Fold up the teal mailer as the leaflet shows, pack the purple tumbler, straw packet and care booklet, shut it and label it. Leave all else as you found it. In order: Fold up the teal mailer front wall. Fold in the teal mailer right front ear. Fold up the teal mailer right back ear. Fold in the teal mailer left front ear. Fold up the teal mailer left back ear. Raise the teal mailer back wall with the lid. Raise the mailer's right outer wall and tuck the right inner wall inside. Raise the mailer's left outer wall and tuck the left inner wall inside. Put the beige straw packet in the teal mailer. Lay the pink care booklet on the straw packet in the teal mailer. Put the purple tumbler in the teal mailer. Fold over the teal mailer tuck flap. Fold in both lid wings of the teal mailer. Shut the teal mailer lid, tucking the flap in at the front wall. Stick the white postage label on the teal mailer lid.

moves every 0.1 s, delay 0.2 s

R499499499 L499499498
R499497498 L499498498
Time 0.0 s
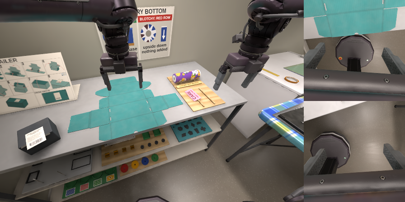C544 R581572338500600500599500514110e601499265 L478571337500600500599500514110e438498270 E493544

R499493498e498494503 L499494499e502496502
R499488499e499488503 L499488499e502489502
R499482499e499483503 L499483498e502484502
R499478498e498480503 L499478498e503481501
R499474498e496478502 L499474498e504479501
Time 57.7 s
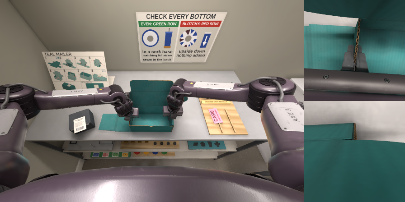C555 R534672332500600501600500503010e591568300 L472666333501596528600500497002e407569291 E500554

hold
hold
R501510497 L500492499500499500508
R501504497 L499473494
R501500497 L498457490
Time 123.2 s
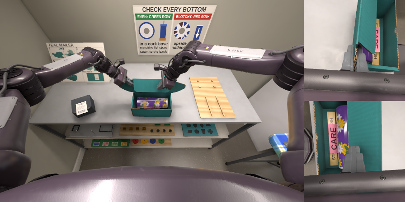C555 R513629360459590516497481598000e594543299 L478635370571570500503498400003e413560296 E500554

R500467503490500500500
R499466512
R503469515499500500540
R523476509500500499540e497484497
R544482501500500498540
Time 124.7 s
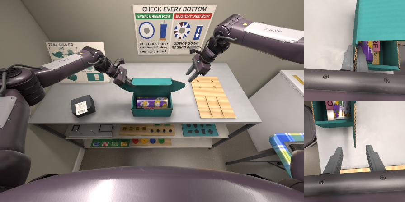C555 R555617369465594505497494600044e601535293 L478634370571570500503497400003e413559296 E500554

L500499498500500501523
hold
hold
hold
hold
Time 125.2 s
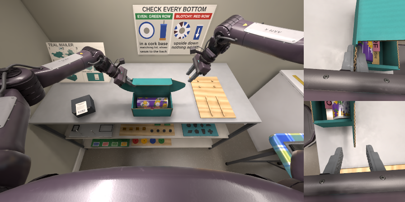C555 R556617370465594505496493600044e601535293 L478634370571570500503497400003e413559296 E500554

hold
R499501498500500500497e493497504 L498499498500500501510
R496508498498501500500e490502507 L490499498501500506500
R494516498497502499500 L482499497502500512500
R493521498497502499500 L477499497502501514500
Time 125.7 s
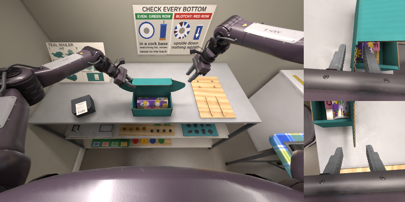C555 R556618370465594505496493600044e601534293 L478634370570571500503497400036e413559296 E500554

R492520498499502500497 L477498497501501515500
R493518498 L478498497501501515500
R495515499 L479498497502501515500
R495513499 L480498497502501514500
R495511499 L481498497501500512500
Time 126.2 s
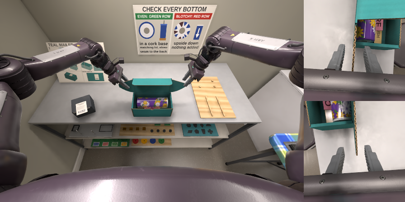C555 R552628369466594503499497600038e598540296 L466634369550587501502500400036e413551296 E500554

R497507498 L488498498501500507500
R499501498500500500497
R500499498
L500499498500500500497
R500499498500500500497
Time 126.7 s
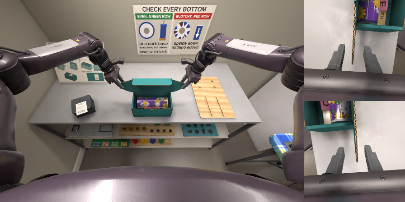C555 R550633370466594503499497600038e597543298 L459633369535594503501503400036e413547296 E500554

hold
R500499498500500500497 L500500498500500500497
hold
R500500499500500500497 L500499498500500500497
hold
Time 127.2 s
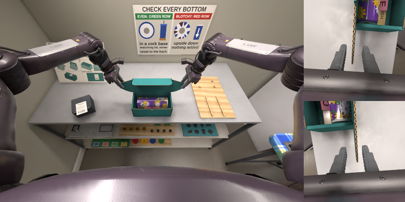C555 R550633370466594503499497600029e596543298 L459633369535594503501503400030e413547296 E500554

R500499498500500500497 L500499498500500500497
hold
R500499498500500500497 L500499498500500500497
hold
R500500498500500500497 L500500498500500500497
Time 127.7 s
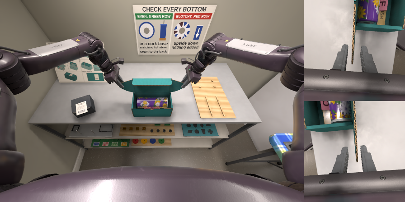C555 R550633370466594502499497600023e596543298 L459633369534594503501503400024e413547296 E500554

hold
R500499498500500500497 L500499498500500500497
hold
R500499499501500500497 L500499499500500500497
hold
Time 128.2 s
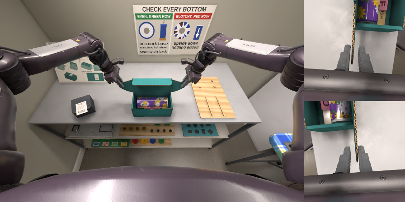C555 R550633370466594502499497600014e596543298 L459633369534594503501503400015e413547296 E500554

R500499498500500500497 L501500498500500500497
hold
R500499498500500500497 L500499498500500500497
hold
hold
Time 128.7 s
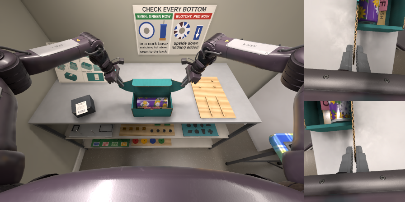C555 R550633370466594503499497600006e596543298 L459633369534594503501503400007e413547296 E500554

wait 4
R499499499 L499498497
L498498497
R499498499
hold
L500498498
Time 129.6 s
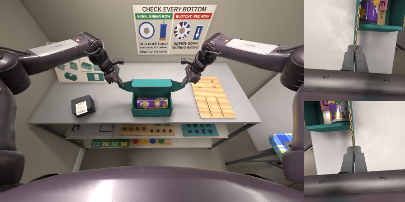C555 R550633370466594503499497600002e596543298 L458633369534594503501502400002e413547296 E500554

R500499497500501500500 L500498497501498500500
R498500493501509500500 L499499491501490500500
R496500487502517501500 L499500484501481500500
R496500484502521501500 L501499481502478499500e473504483
R496500484502522501500 L503499483502478498500
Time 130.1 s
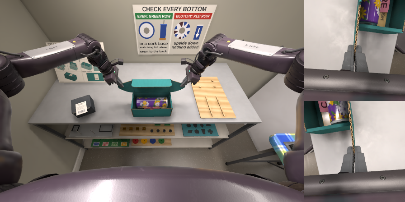C555 R550633369466594505505497600002e598543296 L458633367534594506508503400002e409547294 E500554

R495500485502522502500 L505500485501478498500
R494501486501522502500 L506501486501478498500
R493501487501522502500e510504492 L508501487502478498500
R492501487502522502500e508503493 L509500487502478498500
R491500487502522502500 L510500487501478497500
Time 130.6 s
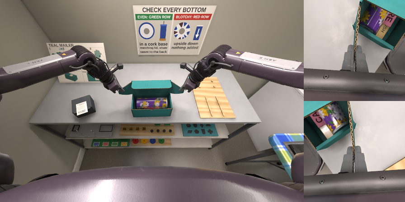C555 R547635361471593523549494587002e611547288 L460635359529593524552506415002e396551284 E500554

R491500487502522502500 L511500488501478497500
R490501489502522503500 L511501489502478498500e504502504
R489502490502521503500 L512502489502479498500
R488502491502521503500 L512502490502479497500
R487502491502521503500 L513502491502479497500
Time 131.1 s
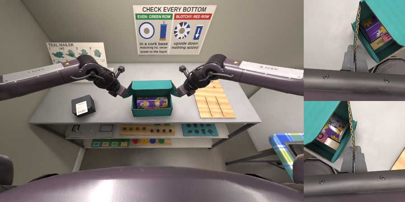C555 R542635355480590538581494558002e614549286 L465635353518590539583507445002e394554282 E500554

R487502492503522503500e486504514 L514502492502479497500
R487502493503522503500e481504515 L514502493503479496500
R487503494504521504500e480506514 L514503494504479496500
R487504494505520504500 L515504494505480496500
R488506494508518504500 L514506493508482496500
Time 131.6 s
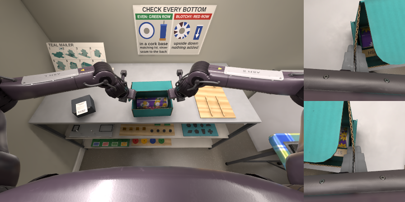C555 R536636351492588548597496523002e608552291 L471636350506588548598503481002e400557288 E500554

R489509493512516504500 L512509493511485496500
R493511492514509503500 L508511492514491497500
R497512493515502501506e504521495 L504512492515498498500e495518493
R501512493514496499500e512516490 L500512492514504501500e486511487
R503510493512494497500e512502492 L498511493511506503500e487498492
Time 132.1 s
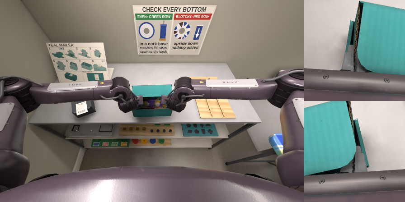C555 R530641348503575567600504491002e599559296 L477640347494574566599496513002e409564293 E500554

R503505496506496497500e505496497 L498507495506505502500e493492497
Re501498501
R500500500
hold
hold
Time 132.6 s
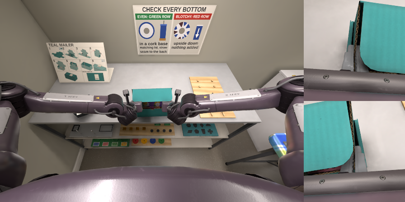C555 R531644347501564577600503497002e604561294 L476644346496564577600497507002e404565290 E500554

L500502498
hold
hold
R500500499500499499518
hold
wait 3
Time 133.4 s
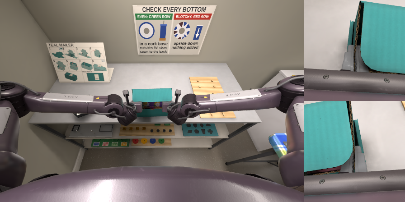C555 R531644347500564577600503497002e604561294 L476644346496564577600497507002e404565290 E500554

hold
R501493491500500500504
R503481477
R504472470499496499523
R505470472497488497500
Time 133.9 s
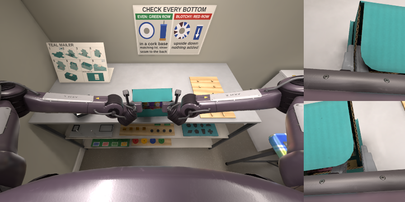C555 R531644346500564577600502498024e605561293 L476644345496564577600497507002e404565289 E500554

R504473480495481494500e526476478
R502479490494475492500e527473474
R500483497493472492500e524476473
R500484499493471493500e519480475 Le500501500
R501485499493471493500
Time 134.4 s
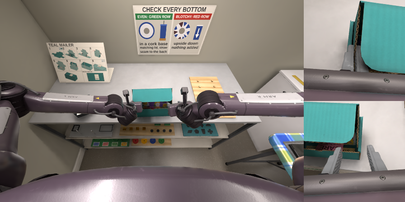C555 R533630334486570570597495525047e618554281 L476644346496564577600497507002e404565290 E500554

R502485498493471492500
R501484499493471492500
R500486499493471492500
R493487503493471492500
R482489511493472492500e474480533
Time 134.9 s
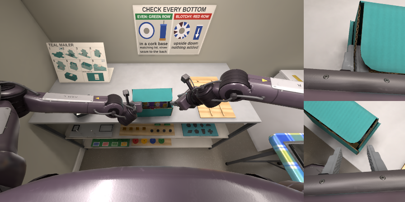C555 R534621334464581546568489573047e625546272 L476644346496564577600497507002e404565290 E500554

R469493519493474492500
R459496525493475493500
R455499527494477494500
R456502528495478494500
R466508522496483495500
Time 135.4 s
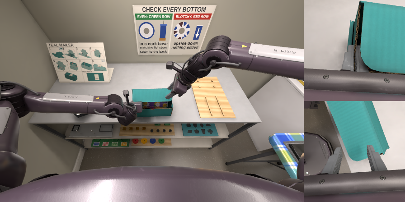C555 R522616342461591514520494598047e608537289 L476644346496564577600498507002e404565290 E500554

R482517511499492497500
R495521502500498499500
R501518499
R502512499
Re498501501
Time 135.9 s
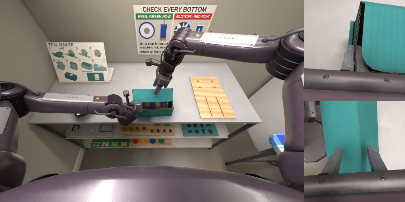C555 R508623351467594498495500600047e585537302 L477644345497564577600497506002e404565289 E500554

hold
hold
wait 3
R501500500
hold
hold
